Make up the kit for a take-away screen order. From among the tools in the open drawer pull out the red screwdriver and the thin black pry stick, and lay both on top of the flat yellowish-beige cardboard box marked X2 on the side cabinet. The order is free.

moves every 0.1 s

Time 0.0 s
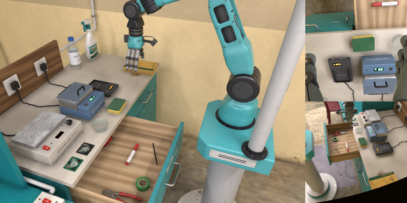C536 R486620497501600500466500406106t500436622i519562623m500562623r481562623

hold
Ri500502499r500502499
Ri500509496r500509496
Ri500512494r500512494
Ri500519488r500519488
Ri500515490r500515490
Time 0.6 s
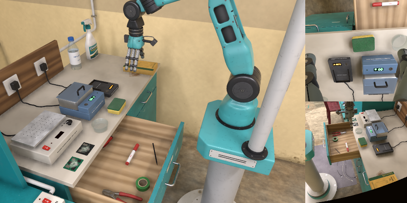C536 R486620497501600500466500406106t500436622i519574618m500562623r481574618

Ri500511492r500511492
Ri500506495r500506495
hold
hold
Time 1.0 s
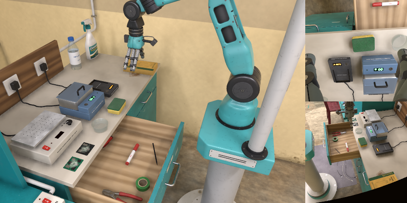C536 R486620497501600500466500406106t500436622i519585609m500562623r481585609

R501503499t500504500m500496500
R502508497t500507500m500493500
R502514495t500510500m500490500
R503518493t500511500m500490500
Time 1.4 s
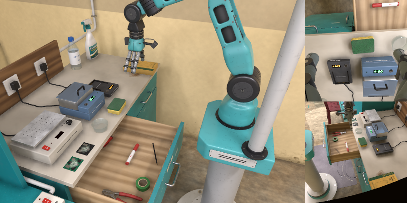C536 R487622496501600500466500406101t500441622i519586609m500557624r481586609

R505523491499502500500t500509499m500490499
R506527489498503500500t500508499m500489498
R506531488498504500500t500506499m500489494
R507534488497506500500t500506499m500489491
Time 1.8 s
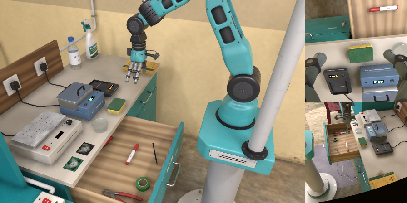C536 R489633492501600499463499407077t500451622i519586609m500543622r481586609

R508535488496508500500t500507496m500490488
R508535487495510500500t500508494m500490491
R507535486495511500500t500509491m500490494
R507535486495511499500t500509489m500490498
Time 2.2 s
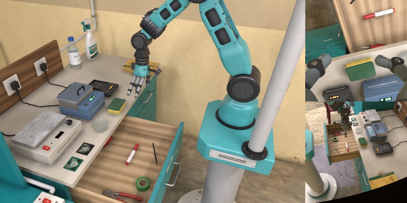C536 R493650485500600492449493414052t500461617i519586609m500528610r481586609

R507534486495510499500t500510491m500490499
R506535486495510499500t500508494m500495500
R507535486495511499500t500507498m500495500
R507535486495511499500t500506500m500495500
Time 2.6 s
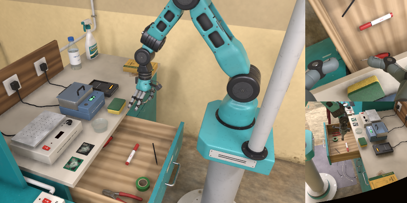C536 R495664480500599485438489423035t500471608i519586609m500520609r481586609

R507535487495510499500t500506500m500496500
R507535487495510498500t500507500
R507535487495510498500t500505500
R507536488495510498500t500504500
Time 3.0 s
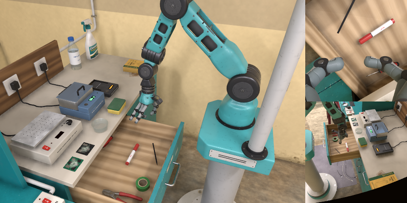C536 R499681473500597477425485436023t500478608i519586609m500516609r481586609

R507536489495510498500t500504500
R507536490495509498500t500500499m500499500
R508536490496507498500t500502499i500499501m500495498r500499501
R508536490497506499500t500501500i500501500m500500501r500501500
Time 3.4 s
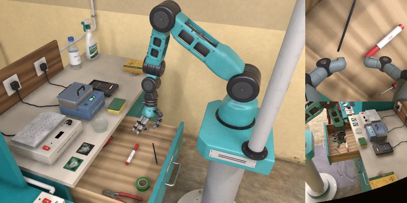C536 R502697468500596471416484448020t500480607i519586609m500515609r481586609

R507535492t500501500m500499500
R507533493499502500500t500502501m500502501
R506530494t500502500
R505526495500500500500
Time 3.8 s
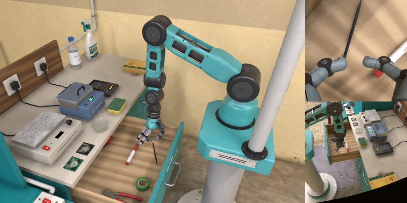C536 R505710465499595469414483452018t500481608i519585609m500514609r481585609

R503522496
R503519496
R502515497
R501511497
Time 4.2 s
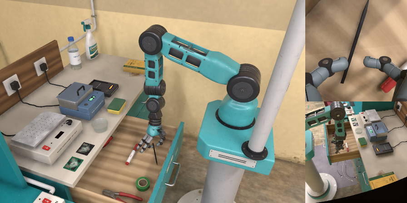C536 R507720463499595469414483451018t500483608i519585609m500515609r481585609

R500507498
hold
hold
hold
R500501499
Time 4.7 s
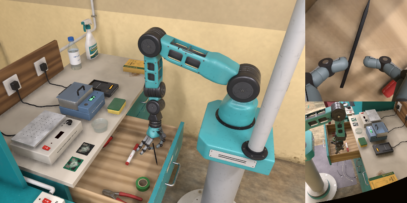C536 R507722462499595469414483451018t500483608i519585609m500515609r481585609

R501503498
R501505498
R501505497
R501504496
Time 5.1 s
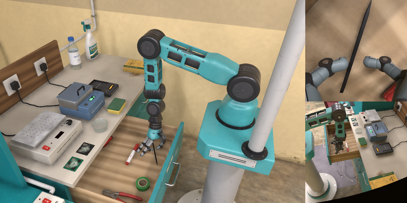C536 R507724461499595469414483451018t500483608i519585609m500515609r481585609

R501503496
R501504497
R501505498
R501505498
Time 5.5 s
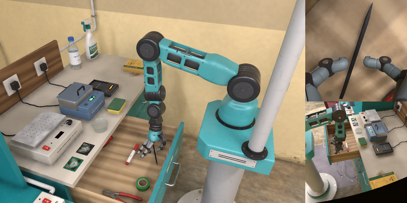C536 R508726460499595469414483451018t500483608i519585609m500515609r481585609

R501505498
R500505498
R499505499
R499505499
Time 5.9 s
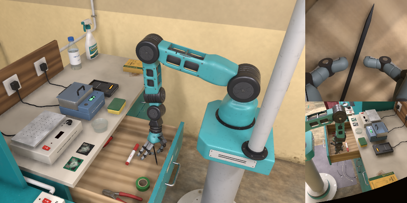C536 R508728459499595469414483451018t500483608i519585609m500515609r481585609

R500506498
R500506498
R500499500
Rt500499502
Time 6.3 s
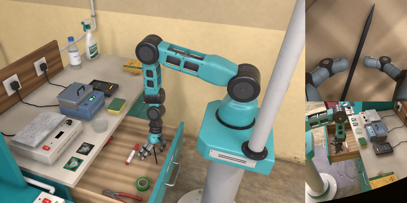C536 R508728459499595469414483451017t500483607i519585609m500515609r481585609

hold
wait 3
Rt500503500i500501499m500497500r500501499
R500501500t500505500m500495500
R500501500501500499500m500495500
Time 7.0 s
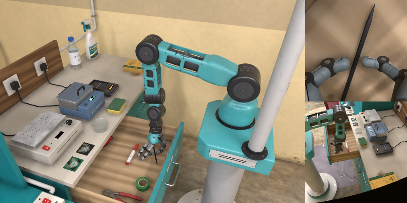C536 R508728459499595469414483451012t500486607i519585610m500512609r481585610

R500501500t500504501m500495500
Rm500495500
R500501500t500503501m500495500
Rt500503500m500495500
